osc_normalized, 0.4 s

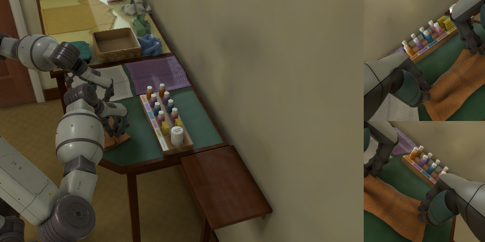R 536 -17 54, -1 0 -100, 98 21 -1, 0, tips 22 42 154, 31 62 155, 5 60 154. L 521 165 51, -4 -1 -100, -100 7 4, 0, tips 22 -42 154, 30 -63 155, 6 -62 154. Base. Camera 379 -1128 1134, 26 68 -68, 94 -33 3

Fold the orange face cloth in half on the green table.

[0.014, 0.020, -0.028, -0.001, 0.001, 0.065, 1.00, 0.000, 0.000, 0.000, 0.000, 0.000, 0.000, 0.000, 0.000, 0.000, 0.070, -0.013, -0.009, 0.002, -0.042, -0.012, 1.00, 0.000, 0.000, 0.000, 0.000, 0.000, 0.000, 0.000, 0.000, 0.000, 0.000, 0.000, 0.000]
